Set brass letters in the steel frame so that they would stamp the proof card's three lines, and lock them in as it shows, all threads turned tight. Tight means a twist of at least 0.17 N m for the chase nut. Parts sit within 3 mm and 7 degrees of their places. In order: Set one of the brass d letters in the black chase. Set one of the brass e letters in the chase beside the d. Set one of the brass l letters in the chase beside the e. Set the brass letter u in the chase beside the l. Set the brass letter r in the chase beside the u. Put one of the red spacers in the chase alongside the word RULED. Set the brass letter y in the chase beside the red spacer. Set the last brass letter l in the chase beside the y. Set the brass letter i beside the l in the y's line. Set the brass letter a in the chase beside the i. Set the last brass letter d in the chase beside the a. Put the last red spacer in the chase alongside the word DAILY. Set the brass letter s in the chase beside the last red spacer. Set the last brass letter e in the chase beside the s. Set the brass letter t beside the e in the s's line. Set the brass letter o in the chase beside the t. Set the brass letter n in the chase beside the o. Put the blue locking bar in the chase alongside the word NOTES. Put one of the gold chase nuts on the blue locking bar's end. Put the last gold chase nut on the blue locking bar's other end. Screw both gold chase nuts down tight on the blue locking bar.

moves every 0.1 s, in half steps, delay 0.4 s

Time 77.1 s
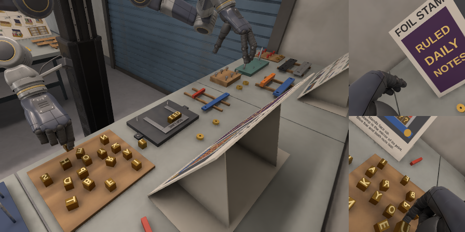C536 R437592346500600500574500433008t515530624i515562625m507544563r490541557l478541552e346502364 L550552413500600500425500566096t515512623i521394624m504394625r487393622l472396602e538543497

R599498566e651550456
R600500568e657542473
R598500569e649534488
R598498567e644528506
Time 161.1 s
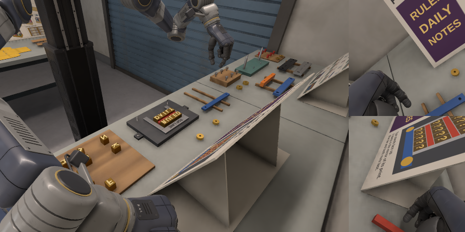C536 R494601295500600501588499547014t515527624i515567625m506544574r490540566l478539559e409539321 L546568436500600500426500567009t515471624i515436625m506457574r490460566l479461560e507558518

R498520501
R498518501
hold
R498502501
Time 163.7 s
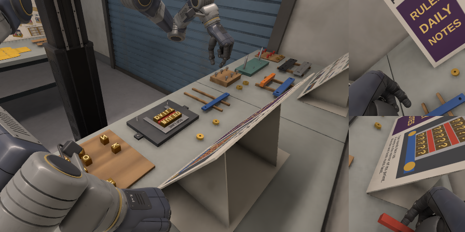C536 R490597297500600499588501547000t515535624i517557625m506543569r490540561l479540555e402538320 L546568436500600500426500567009t515471624i515436625m506457574r490460566l479461560e507558518

R449498542500504500500m500501498r500501498l500501498e438500514
R467500556501508502500
R482498569503514501500
R497498581502520499500m500501499r499502499
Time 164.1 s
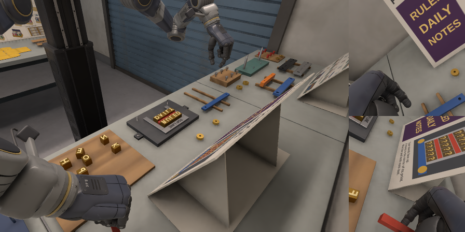C536 R473593300500600499589500546000t515535624i517557625m506543566r490541558l478541553e383538321 L546568436500600500426500567009t515471624i515436625m506457574r490460566l479461560e507558518

R507498594500524500500e469492510
R518498609500530500500e485480501
R528498620502536499500e504486494
R530498625502538499500e523526498
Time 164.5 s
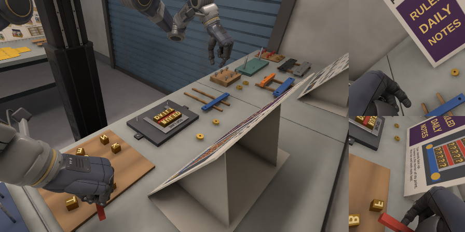C536 R465593311500600499592501540001t515535624i517557625m506544564r490542556l478542551e370539324 L546568436500600500426500567009t515471624i515436625m506457574r490460566l479461560e507558517

R530498623503540501500e545554501
R531498622502542499500
R533496621500544500500
R533496621500546500500e629570512
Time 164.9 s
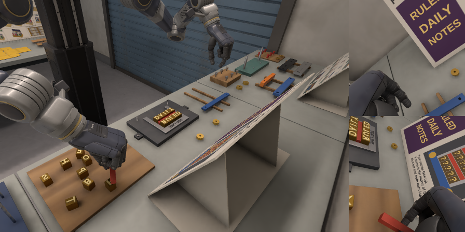C536 R469594334499600499598501519001t515535624i517557625m506545563r489543556l478542551e366536325 L546568436500600500426500567009t515471624i515436625m506457574r490460566l479461560e507558517

R532498620499544498500e653558523
R530498619499540498500e661552541
R530498614500536500500e659548564
R527502609500532500500e644538580 L498498501
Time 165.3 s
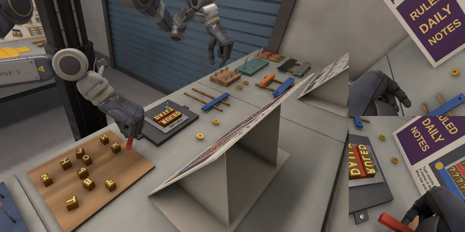C536 R476594361499600500599501489001t515535624i517557625m506545563r489543556l478542551e381550326 L546568436500600500426500567009t515471624i515436625m506457574r490460566l479461560e507558517

R522504602500526500500e621526587
R516510581500518500500e583516573
R510516553500512500500
R503514525500506500500
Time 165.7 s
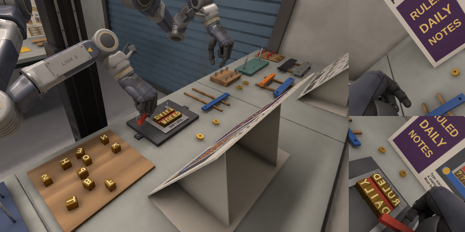C536 R483593386499600500591501459001t515535624i517557625m506545563r489543556l478542551e414562335 L546568436500600500426500567009t515471624i515436625m506457574r490460566l479461560e507558517

R500504509
hold
hold
R501512502501504497500
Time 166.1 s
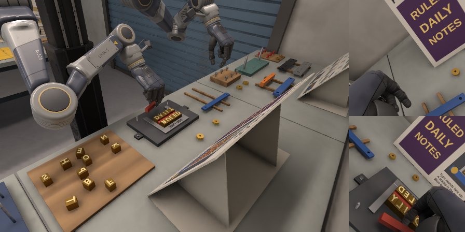C536 R487596404499600500584501446001t515535624i517557625m506545563r489543556l478542551e433566350 L546568437500600500426500567009t515471624i515435625m506457574r490460566l479461560e507558517

R502524504501508497500
R499530503499508498500t502511497i501490497
R498526501
R495516498500500500500
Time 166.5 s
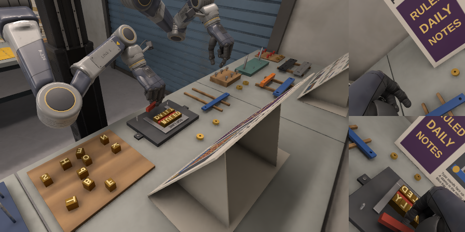C536 R488596405499600500584501445001t515535624i517557625m506545563r489543556l478542551e434567351 L546568436500600500426500567009t515471624i515436625m506457574r490460566l479461560e507558517

R493506494
R493500494
R496500495500502500500
R498500496500508500500
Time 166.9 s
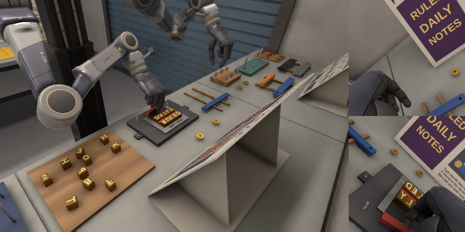C536 R488602405500600500581499441001t516535624i516557625m506545563r489543556l478542551e433569353 L546568436500600500426500567009t515471624i515436625m506457574r490460566l479461560e507558517

R502498495500516500500e511500510
R504498494500520500500
R504498494500520500500
R501502497500512500500
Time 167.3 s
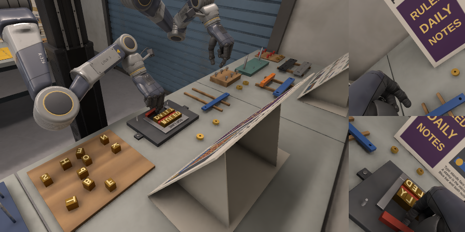C536 R487603404500600500581500441001t516535624i516557625m506545563r489543556l478542551e431570352 L546568436500600500426500567009t515471624i515435625m506457574r490460566l479461560e507558517

R498502501
hold
R498500501
hold
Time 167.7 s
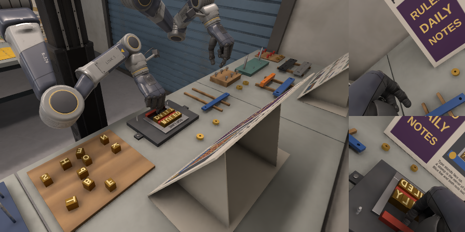C536 R489603403500600500572500431001t516535624i516557625m506545563r489543556l478542551e433570355 L546568436500600500426500567009t515471624i515436625m506457574r490460566l479461560e507558517

hold
hold
hold
R497500499
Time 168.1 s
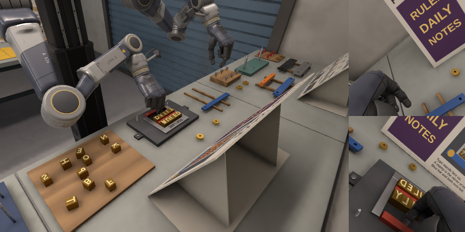C536 R489603403500600500571500430001t516535624i516557625m506545563r489543556l478542551e434571355 L546568436500600500426500567009t515471624i515436625m506457574r490460566l479461560e507558517

hold
R497500499
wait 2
Rt500505498i501494498
Rt499500500i500499500
R497500499t500499500i500502500
Rt500498500i499503500
Rt500497500i499504500
Rt500497500
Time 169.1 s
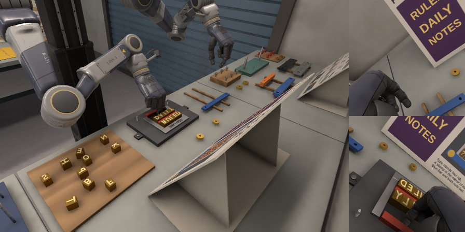C536 R489604403500600500571500430001t516535624i516557625m506545563r489543556l478542551e434571355 L546568436500600500426500567009t515471624i515436625m506457574r490460566l479461560e507558517

Ri500503500m500500502r500499502l500499501
hold
Ri500502500l500500501
Rm500500502r500500502l501500501
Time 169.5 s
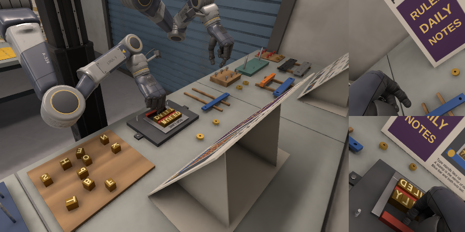C536 R489604403500600500571500430006t516532624i516560625m506545563r489543556l478542551e433571355 L546568436500600500426500567009t515471624i515436625m506457574r490460566l479461560e507558517

R497490499l501500501
R497474499i499502500l500500501
R496468502500480500500m500499503r500499502l501499502
R494476505500446500500m500498504r500498503l501499504e483474450
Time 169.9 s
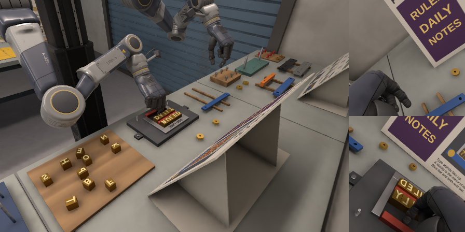C536 R489604403500600500571500430009t516530624i516562625m507545565r490542557l478541552e433571355 L546568436500600500426500567009t515471624i515436625m506457574r490460566l479461560e507558517

R489486505499424498500t499499500m500500503r500499504l500500503e463464427
R486494504499416498500m500500502r500499505l500500503e450462422
R487498506500414500500m500500502r500499503e445458426
R490498507502414499500r500500502e450448433
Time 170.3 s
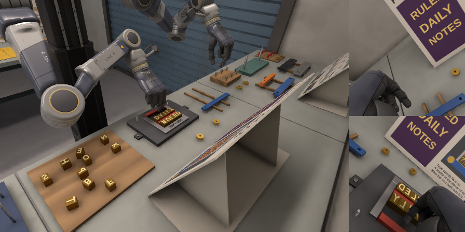C536 R489599404500600500579500438009t516530624i515565625m507544568r490542560l478540554e434569354 L546568436500600500426500567009t515471624i515435625m506457574r490460566l479461560e507558517

R491498509502414499500m500500502r500500501l500500501
R488500508500414500500m499500502
R489502505501414502500m499500502
R495506503503418501500m500500502l501500501
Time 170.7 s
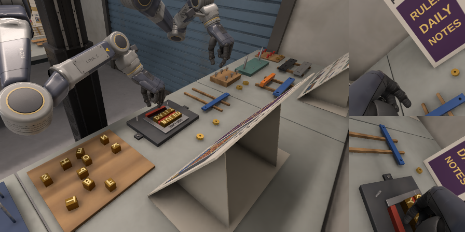C536 R487598405500600499600500496010t515529624i515565625m507544571r490540565l478540558e425561339 L546568436500600500426500567009t515471624i515436625m506457574r490460566l479461560e507558517

R498510501504434498500
R500514500504466498500l501499501
R498518501502490499500e503498501
R497518499
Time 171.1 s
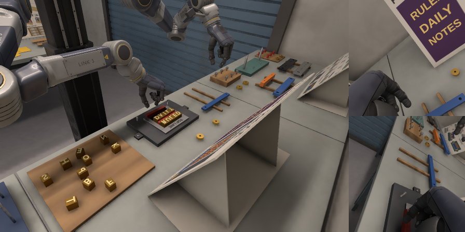C536 R485598406499600499582501557010t515529624i515565625m506543573r490540566l478540558e420546327 L546568436500600500426500567009t515471624i515436625m506457574r490460566l479461560e507558517

R501512497
R506506490
R514500487
R516498483
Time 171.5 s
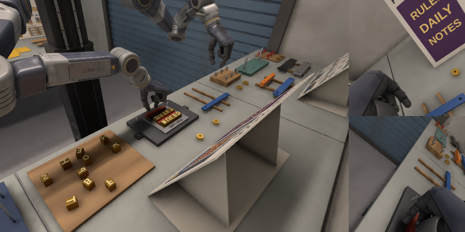C536 R485602406500600500567500574010t515529624i515565625m507543574r490540566l479539560e421540325 L546568436500600500426500567009t515471624i515436625m506457574r490460566l479461560e507558517

R515500484
R515500484
R514498487
R509498491
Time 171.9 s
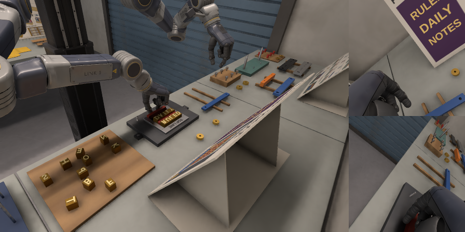C536 R488603404500600501567500574010t515529624i515565625m507543574r490540566l479539560e421540325 L546568436500600500426500567009t515471624i515436625m506457574r490460566l479461560e507558517

R504500494
hold
Ri500499500
hold
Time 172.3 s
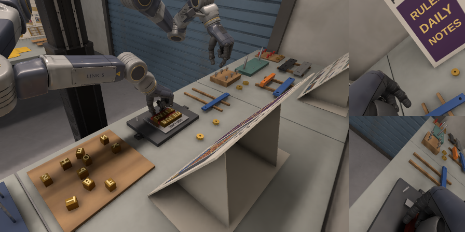C536 R491603401500600501567500574010t515529624i515565625m507543574r490540566l479539560e421540325 L546568436500600500426500567009t515471624i515436625m506457574r490460566l479461560e507558517

hold
R496480502t499496501i500503500e503484496
R492462502t498495501i500504500
R486456493500504500500t499495500
R478462482500512500500t500499500
R464470462500520500500
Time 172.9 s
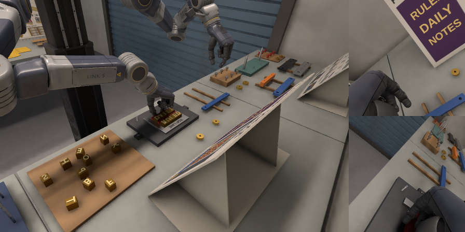C536 R492603401500600501567500574009t516530624i515564625m507543574r490540566l479539560e421540325 L546568436500600500426500567009t515471624i515436625m506457574r490460566l479461560e507558517

R449480444500528500500e419482474
R436488426500538500500
R427494415500546500500
R423498413500552500500
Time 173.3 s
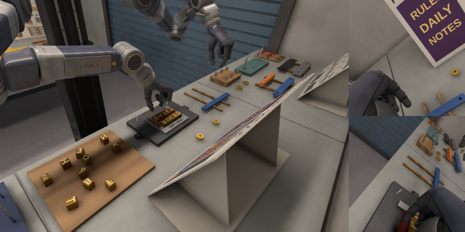C536 R489595399500600500570499571016t515525625i515568625m507544574r490540566l479539560e419535323 L546568436500600500426500567009t515471624i515436625m506457574r490460566l479461560e507558517

R423498413500556500500e356504519
R422500411501560502500e357500535
R422500411499562503500
R423500413499560503500
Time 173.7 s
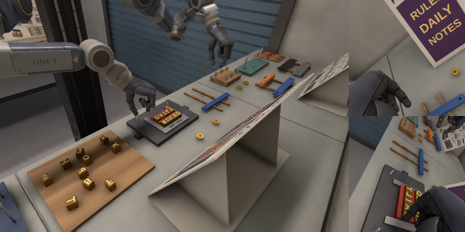C536 R477592383501600500587499549015t515526625i515568625m507544574r490540566l479539560e395533318 L546568436500600500426500567009t515471624i515436625m506457574r490460566l479461560e507558517

R423500413498560501500
R422500411500560500500
R422500411501558502500
R424502414499552503500e434486571
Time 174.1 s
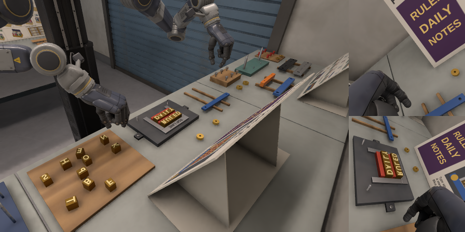C536 R460592364501600501600499507015t515526625i515568625m507544574r490540566l479539560e363534326 L546568436500600500426500567009t515471624i515436625m506457574r490460566l479461560e507558517

R428506419498546501500e448480562
R438512430498536501500e464466541
R449518444500528500500e478454519
R465524463500520500500e494470505
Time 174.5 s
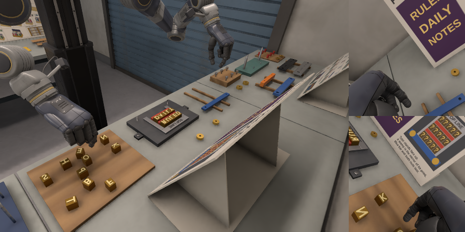C536 R443592344501600501593499463015t515526625i515568625m507544574r490540566l479539560e340534344 L546568436500600500426500567009t515471624i515436625m506457574r490460566l479461560e507558517

R479526479500512500500e501486497
R489516492500506500500e503494496
hold
R499498503498500501500
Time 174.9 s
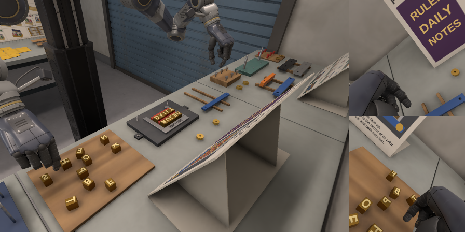C536 R429595329501600500578499438015t515526625i515568625m507544574r490540566l479539560e331527353 L546568436500600500426500567009t515471624i515436625m506457574r490460566l479461560e507558517

hold
hold
hold
hold
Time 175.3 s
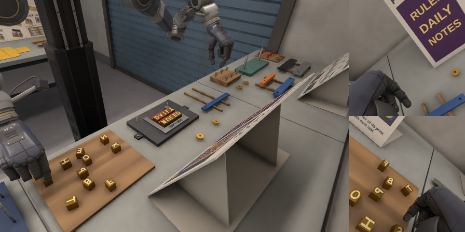C536 R427598326501600500574500433015t515526625i515568625m507544574r490540566l479539560e331525353 L546568436500600500426500567009t515471624i515436625m506457574r490460566l479461560e507558517

hold
R501498502
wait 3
R496512502e504496494
R494524501e506494490
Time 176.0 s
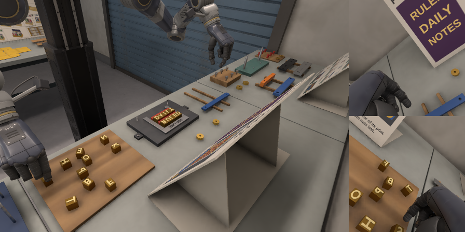C536 R427598326500600500574500433015t515526625i515568625m507544574r490540566l479539560e331525353 L546568436500600500426500567009t515471624i515436625m506457574r490460566l479461560e507558517

R494526501e506504495
R498520501
R499512503
hold
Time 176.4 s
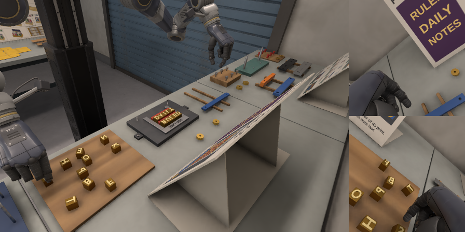C536 R427600326500600500575500433015t515526625i515568625m507544574r490540566l479539560e332525352 L546568436500600500426500567009t515471624i515436625m506457574r490460566l479461560e507558517

hold
hold
Rt500506500i500495500
hold
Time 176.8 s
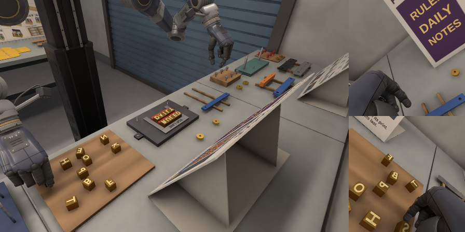C536 R426604326500600500575500433015t515526625i515568625m507544574r490540566l479539560e332527352 L546568436500600500426500567009t515471624i515436625m506457574r490460566l479461560e507558517

Ri500495500
Rt500506499i500495499
R498488501t501511497i501491497m500500497r500500498l500500498
R498470501t501512496i502490496r500500497
R503458507t501508498i501493498m500500497l501500497
R510456517t501508498i502491498m500500497r500500497
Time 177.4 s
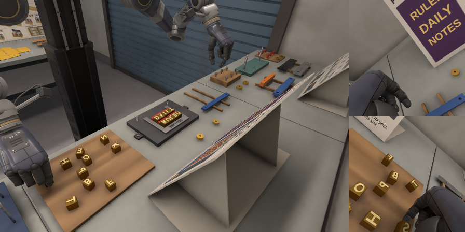C536 R426604326500600500575500433009t515530625i515565626m507544574r490540566l479539560e332527352 L546568436500600500426500567009t515471624i515436625m506457574r490460566l479461560e507558517

R525462535t501512496i502487496m500500497r500500497l501501497
R542472555t501514496i502486496m500500497e529528464
R557482575503500501500m500500497r500500497l500500498
R568490587m500500497l500500498
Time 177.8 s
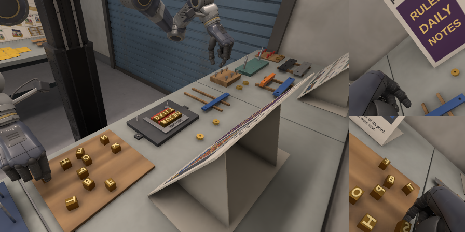C536 R427598327500600500575499433007t515532624i515564625m507544571r490540563l479539557e332522351 L546568436500600500426500567009t515471624i515436625m506457574r490460566l479461560e507558517

R572494596500500500500m500500497r500501497l500500498
R573498598e647608432
R575498597t501512496i501488496m500501498l500501498e675602448
R575498597t501511497i501489497r500501499e689596474
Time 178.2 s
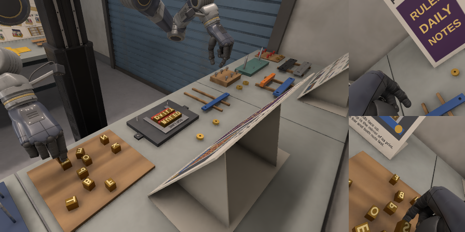C536 R435592338500600500575500433007t515532624i516563625m507544567r490540560l479540554e338528344 L546568436501600500426500567009t515471624i515436625m506457574r490460566l479461560e507558517

R573500598m500501498l500501499e690586508
R573502598r500501499l500501499e680570534
R571500599r500501499e667552554
R571500599500500500500i501490497e651534566
